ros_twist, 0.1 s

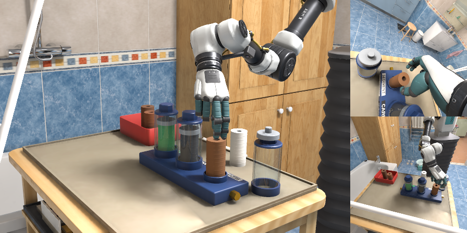R 577 -291 969, 0 0 -100, 82 57 0, 59, tips 15 10 125, 24 84 125, 7 84 126, -10 40 66, -21 39 59. Base. Camera 1429 112 1244, -83 -50 -25, -52 85 0

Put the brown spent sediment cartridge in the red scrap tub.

twist: {linear: {x: 0.010, y: -0.006, z: -0.031}, angular: {x: 0.00, y: 0.00, z: 0.00}}
gripper: {position: 0.059}
thumb: {thumb_x: 0.000, thumb_y: 0.000, thumb_z: 0.000}
index: {index_x: 0.000, index_y: 0.000, index_z: 0.000}
middle: {middle_x: 0.000, middle_y: 0.000, middle_z: 0.000}
ring: {ring_x: 0.000, ring_y: 0.000, ring_z: 0.000}
little: {little_x: 0.000, little_y: 0.000, little_z: 0.000}
cmd_vel: {linear: {x: 0.000, y: 0.000}, angular: {z: 0.00}}
